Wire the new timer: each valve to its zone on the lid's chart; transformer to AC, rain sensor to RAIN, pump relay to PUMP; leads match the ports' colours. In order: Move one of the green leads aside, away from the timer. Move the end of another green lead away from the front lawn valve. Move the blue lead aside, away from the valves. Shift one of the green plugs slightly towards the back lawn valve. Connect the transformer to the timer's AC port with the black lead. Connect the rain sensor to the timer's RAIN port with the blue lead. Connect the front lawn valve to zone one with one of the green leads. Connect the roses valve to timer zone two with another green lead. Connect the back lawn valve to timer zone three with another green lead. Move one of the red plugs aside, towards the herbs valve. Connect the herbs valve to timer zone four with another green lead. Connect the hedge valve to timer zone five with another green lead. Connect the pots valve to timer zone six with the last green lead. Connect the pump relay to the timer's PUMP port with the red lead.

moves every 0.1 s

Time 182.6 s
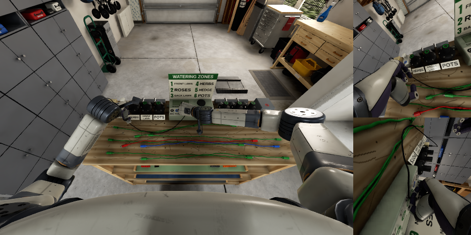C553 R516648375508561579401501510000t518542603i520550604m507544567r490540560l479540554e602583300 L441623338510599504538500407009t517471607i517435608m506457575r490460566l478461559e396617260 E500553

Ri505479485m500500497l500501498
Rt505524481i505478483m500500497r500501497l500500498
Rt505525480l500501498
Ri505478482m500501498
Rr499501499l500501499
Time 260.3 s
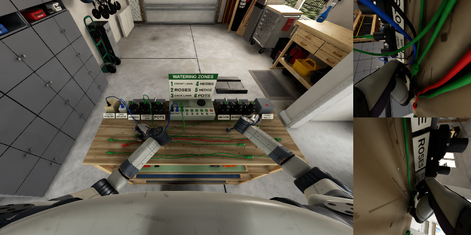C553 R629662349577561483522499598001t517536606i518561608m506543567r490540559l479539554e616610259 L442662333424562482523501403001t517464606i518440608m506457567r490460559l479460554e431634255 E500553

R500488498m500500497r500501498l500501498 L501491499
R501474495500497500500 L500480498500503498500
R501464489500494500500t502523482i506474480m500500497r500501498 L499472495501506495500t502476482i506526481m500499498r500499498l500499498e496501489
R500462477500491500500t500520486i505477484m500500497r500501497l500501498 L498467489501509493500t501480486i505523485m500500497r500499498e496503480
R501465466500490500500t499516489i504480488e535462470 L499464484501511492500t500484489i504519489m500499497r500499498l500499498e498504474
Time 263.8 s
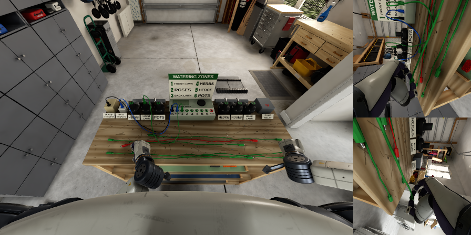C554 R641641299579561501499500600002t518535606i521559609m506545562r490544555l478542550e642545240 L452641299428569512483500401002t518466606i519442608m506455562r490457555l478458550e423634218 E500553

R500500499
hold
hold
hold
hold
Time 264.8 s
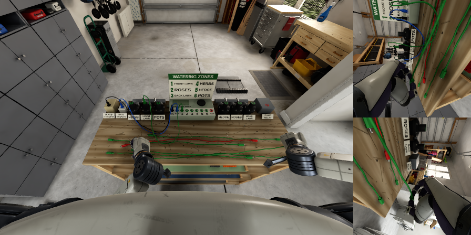C554 R640634304579561501499500600002t518535606i520559609m506545562r490544555l478542550e642540241 L452638301429569512484500401002t518466606i519442608m506455562r490457555l478458550e426635220 E500553

R483465530501502506500 L500480515499498492500e519506515
R475467533503503511500i502486491 L499479518499498490500
R469472533505504515500 L499480521499497488500
R463477532506505517500 L499482523499497488500
R460482529506506518500 L499484524499497488500
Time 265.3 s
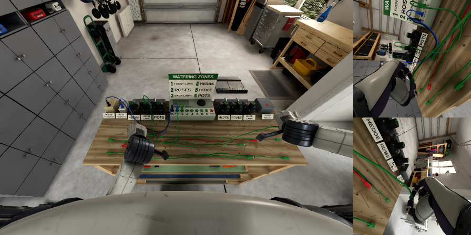C554 R624618321563577501507493600002t520534607i520558608m506545562r490544555l478542550e642543239 L452627311443582507488501401002t518466606i519442608m506455562r490457555l478458550e436637232 E500553

R458487527506506518500e498591498 L498486525499498489500
R456490525506505518500e488596508 L497488526500498489500
R452492525506505518500t500516491i502485490e479583524 L496490527500497488500
R450494523506505517500t500514492i501486491e476561532 L495493528499497488500
R448496522506505518500e474548535 L494495529499497488500
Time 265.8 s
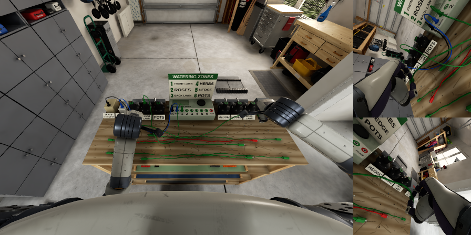C554 R602614333539592504518488598003t520534607i518558608m506545562r490544555l478542550e636584246 L451623323460591504493501400002t518466606i519442608m506455562r490457555l478458550e444637247 E500553

R449498520506505518500i503487492e472541534 L493497529499497488500e500495527
R450500519506505518500e469538532 L491500528500497488500e488495524
R450502518506506518500e467535529 L489503525500498489500e481495519
R449503518506506518500 L487507521500498490500t500485492i503516490m500500501r500500501l500500501e480495512
R449504517506505518500 L487509516500498491500t500487493i503515491e478496506
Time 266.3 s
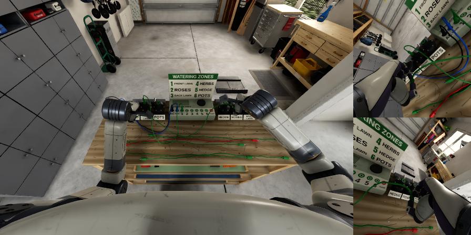C554 R572614344506599513533486593003t520534607i518558608m506545562r490544555l478542550e620604262 L446624338480598501498500400002t517466606i519442608m506455562r490457556l478458550e439634258 E500553

R449506517506505518500 L487510511500498492500e477497500
R450508516506505518500 L488509506500499494500e480498497
R450509517506505519500 L490508503500499496500e484499495
R451511518506506519500e457528505 L494505501e491499496
R451514518506506518500e455528501
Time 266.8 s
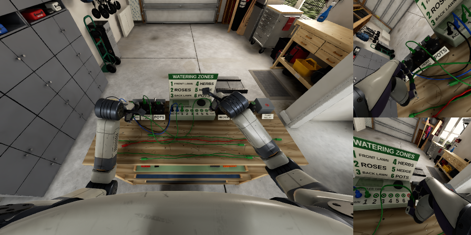C554 R548618352478595523545489589003t520534607i518558608m506545562r490544555l478542550e600618270 L442628340488599500500500400003t517466606i518442608m506455563r490457556l478458551e430633257 E500553

R453517519506505518500t500516491i503485490
R455520520506505518500t500519488i504482488
R458523522506505518500t500522486i504480485
R462526524506505516500t502524484i505478483
R471528524504504512500t502527481i506475480
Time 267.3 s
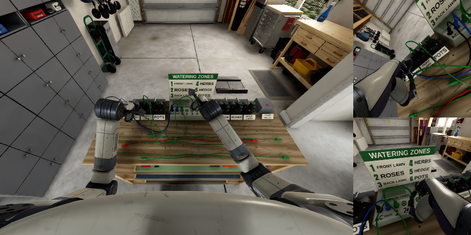C554 R524628364453581535555496583002t519534607i519558608m506545562r490544555l478542550e580628268 L442628340488599500500500400003t517466606i518442608m506455563r490457556l478458551e430633257 E500553

R480528523502502506500t503529478i507474477e482504501
R490524519501501502500e491500504
R496518515
R499511508i507473477
Rt501525481i506476481
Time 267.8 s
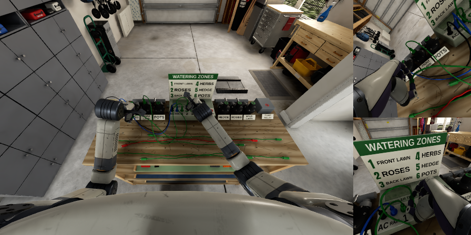C554 R518639373450578537557498582002t520535607i518559608m506545562r490544555l478542550e574629269 L442628340488599500500500400003t517466606i518442608m506455563r490457556l478458551e430633256 E500553

Rt501522484i505479484m500501498r500501498l500501499
Rt500518488i504482488
R501501500t499514491i503486491
R501507500m500500501r499500500
R501512500499501500500
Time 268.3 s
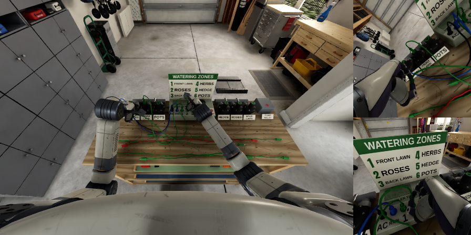C554 R518640373450578537557497582003t519534607i519558609m506546561r490544554l478543549e574629269 L442628340488599500500500400003t517466606i518442608m506455563r490457556l478458551e430634256 E500553

R500512500m500499502r500499501l500499501
R500508501
R501505501
R501504501
R501503502
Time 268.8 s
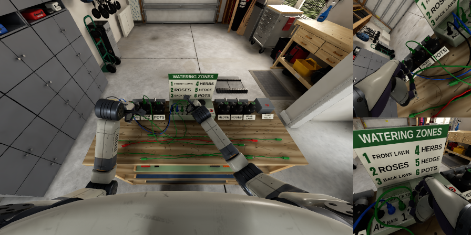C554 R518644373450578537558498582002t517534606i519559609m506545562r490543555l477542550e573629268 L442628340488599500500500400003t517466606i518442608m506455563r490457556l478458551e430634257 E500553

R500503502
R500505501t501517490i503483488l501500501
R501506500t502520488i504480486
R501505500t503523486i505478484
Rt503525483i505476481
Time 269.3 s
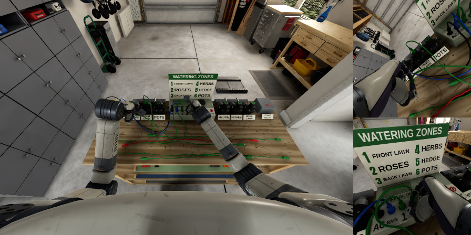C553 R518645374450578538558498582003t517534606i518558608m506545562r490543555l478542551e573630268 L442628340488599500500500400003t517466606i518442608m506455563r490457556l478458551e430634257 E500553

Rt504528480i506474479
Rt504529478i507473477
hold
R501506500
R501508500
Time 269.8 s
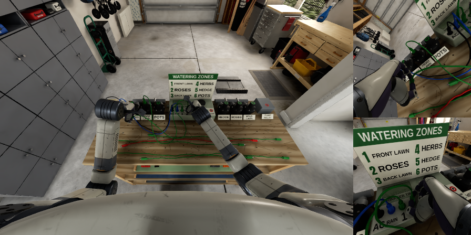C553 R518645373450578538558498582002t518535606i518559608m506545562r490543555l478542551e573630268 L442628340488599500500500400003t517466606i518442608m506455563r490457556l478458551e430634257 E500553

R501509500
R500510500
R500510500 L500501501
R500510500t501523485i505478485
R500508500t500509496i502491496
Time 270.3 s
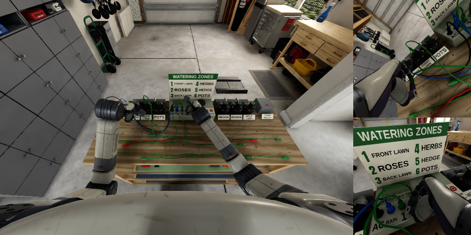C553 R518646374450578538558497582002t520534607i518558608m506545562r490543555l478542551e573630268 L442628340488599501500501400003t517466606i518442608m506455563r490457556l478458551e430634257 E500553

R500506500t500499500i500501500
R500504500t499497500i499503500
R500502500499500499500t500496500i499505500
R499499500495500494500
R498495501491500488500t500499500m500499502r500499501l500499501e501487526
